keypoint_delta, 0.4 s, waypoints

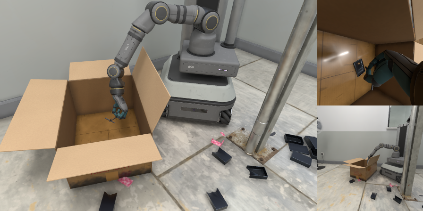R -180 634 756, -45 88 -15, 73 27 -63, 0, tips 14 31 90, 16 43 91, 5 38 54. Camera 784, 2 59 81, 100 -3 0

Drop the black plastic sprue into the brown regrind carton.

R499500500490496511514504490t499485501i498518500m500500505
